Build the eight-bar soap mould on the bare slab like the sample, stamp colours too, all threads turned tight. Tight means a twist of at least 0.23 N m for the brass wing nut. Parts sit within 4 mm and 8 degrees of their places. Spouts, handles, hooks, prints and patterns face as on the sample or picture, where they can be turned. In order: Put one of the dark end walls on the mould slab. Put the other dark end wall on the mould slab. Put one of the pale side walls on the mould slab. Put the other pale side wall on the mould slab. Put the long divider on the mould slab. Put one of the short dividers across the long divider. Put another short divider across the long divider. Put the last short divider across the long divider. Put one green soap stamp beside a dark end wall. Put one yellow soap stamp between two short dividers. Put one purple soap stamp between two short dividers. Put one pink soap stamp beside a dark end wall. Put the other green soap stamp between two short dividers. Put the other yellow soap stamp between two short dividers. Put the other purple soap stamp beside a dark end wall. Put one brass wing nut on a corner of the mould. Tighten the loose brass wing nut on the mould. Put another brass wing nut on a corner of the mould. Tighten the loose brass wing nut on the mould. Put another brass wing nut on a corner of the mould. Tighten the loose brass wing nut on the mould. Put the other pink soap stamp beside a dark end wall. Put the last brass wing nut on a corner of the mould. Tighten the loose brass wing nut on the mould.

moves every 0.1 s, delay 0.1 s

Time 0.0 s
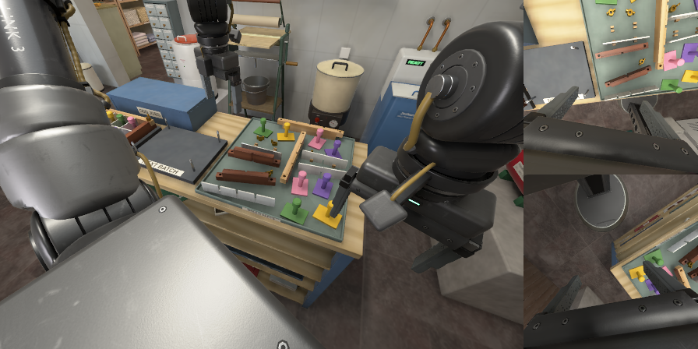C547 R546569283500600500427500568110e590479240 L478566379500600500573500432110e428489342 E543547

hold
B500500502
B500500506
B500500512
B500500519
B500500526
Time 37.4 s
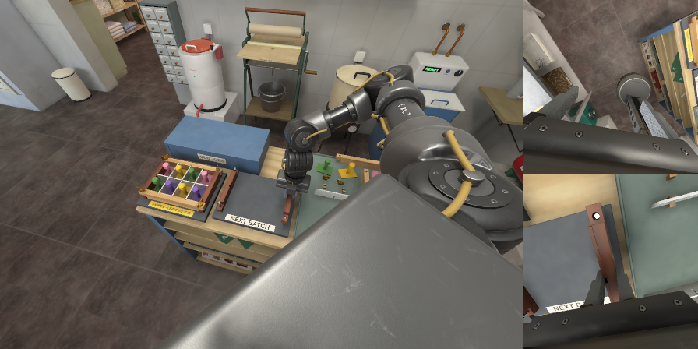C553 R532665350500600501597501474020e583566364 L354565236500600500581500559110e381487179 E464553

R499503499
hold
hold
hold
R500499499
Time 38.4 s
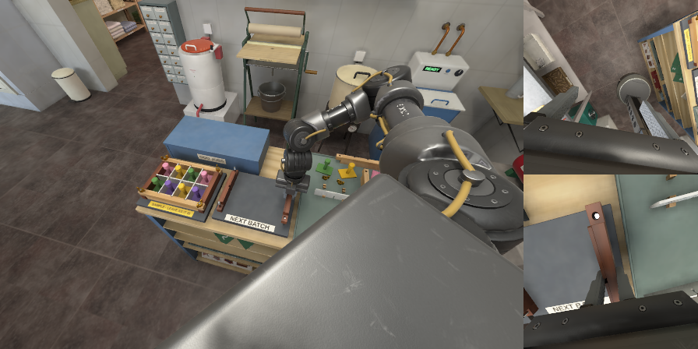C553 R532665349500600500597500474020e582566364 L354565235500600500581500559110e381487179 E464553

R500500499
R501500499
R502500500
R501499502
R499500502
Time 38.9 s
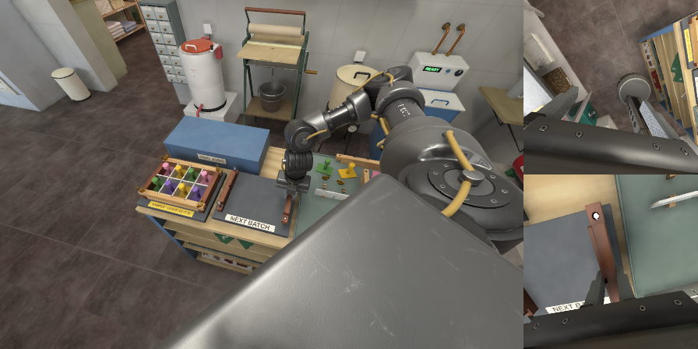C553 R532665349500600501597501474020e583566364 L354565235500600500581500559110e381487179 E464553

R497500502
R497500500
R497500499
R498500497
R500500497
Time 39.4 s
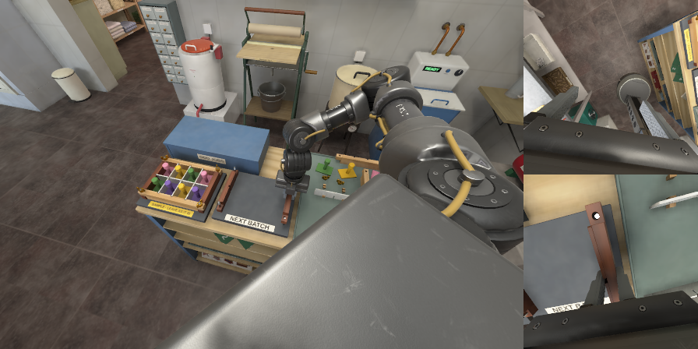C553 R531666349500600501597500474020e582566364 L354565235500600500581500559110e381487179 E464553

R501500499
R502500500
R501501500
R499502500
hold
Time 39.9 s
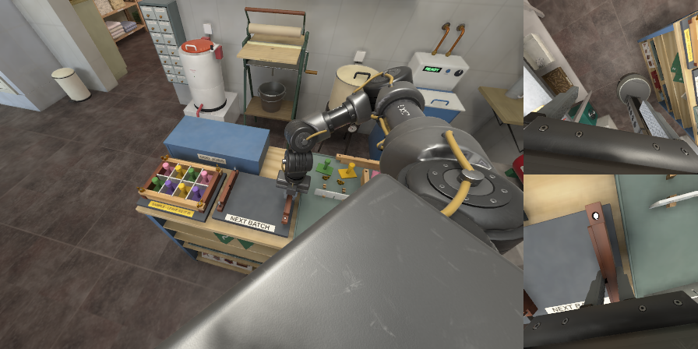C553 R532666349500600501597501474020e583566364 L354565236500600500581500559110e381487179 E464553

hold
hold
hold
R500504500
R500510500
R500513500
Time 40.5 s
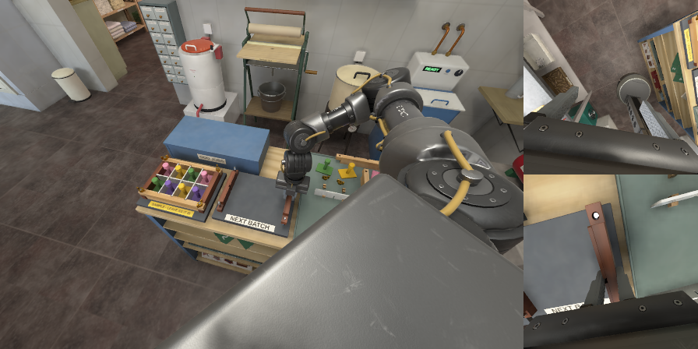C553 R532667349500600501597501474020e583567364 L354565236500600500581500559110e381487179 E464553

R500513500
R500513500
R500513500e495505500
R500510500
R500507500
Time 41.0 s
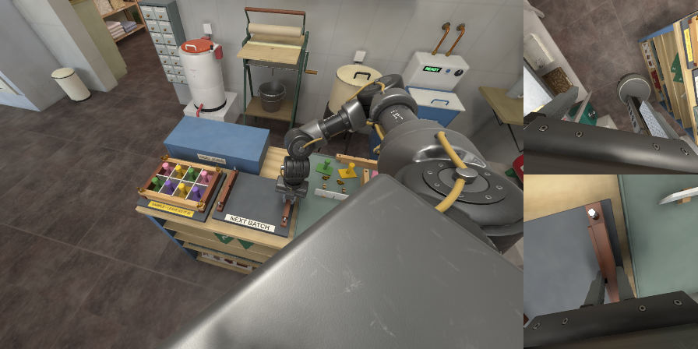C553 R532675349500600501597500474020e581571363 L354565235500600500581500559110e381487179 E464553

hold
hold
hold
R500501500501500499512
hold
hold
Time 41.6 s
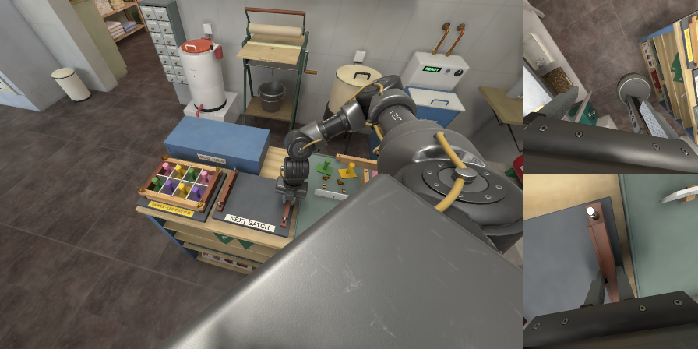C553 R532676349500600500597500474027e580572363 L354565235500600500581500559110e381487179 E464553

hold
hold
hold
R500489500
R501476500
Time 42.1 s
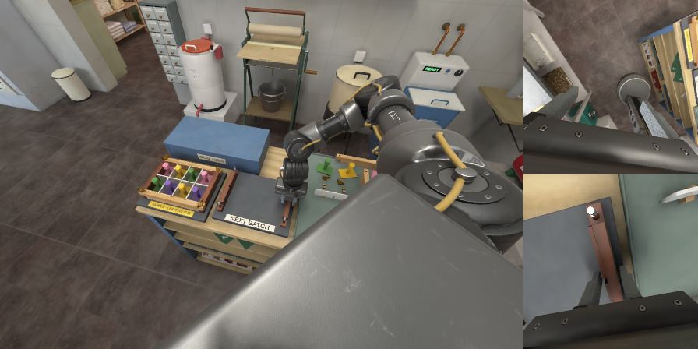C553 R532675349500600501597500474032e580571363 L354565235500600500581500559110e381487179 E464553

R506463501
R514461501
R530473502
R547489504
R557499505
